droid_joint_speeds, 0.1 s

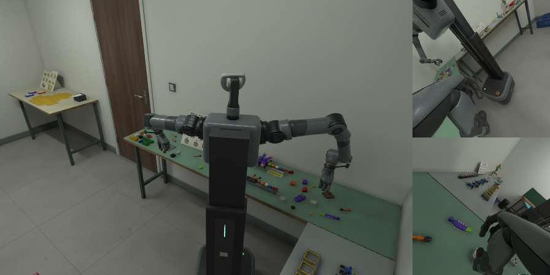R joints 25 107 -90 84 -57 71 -10, 165 -576 891, -1 1 -100, -91 41 1, 12, tips 17 27 108, 26 66 109, 6 44 75, -13 40 67. L joints 34 82 -54 72 121 -94 -135, 397 521 924, -2 -2 -100, 59 81 -2, 13, tips 17 -26 108, 26 -67 109, 6 -44 74, -13 -40 67. Torso joints 758. Base. Camera -1152 -69 1889, 87 15 -46, 17 -99 0

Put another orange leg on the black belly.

[-0.25, -0.48, -0.08, -1.19, 0.24, 0.10, -0.91, 0.88, 0.000, 0.000, 0.000, 0.000, 0.000, 0.000, 0.000, 0.000, 0.000, 0.000, 0.000, 0.000, 0.00, 0.00, 0.00, 0.01, 0.00, 0.00, 0.02, 0.86, 0.000, 0.000, 0.000, 0.000, 0.000, 0.000, 0.000, 0.000, 0.000, 0.000, 0.000, 0.000, 0.000, 0.000, 0.000, 0.00]
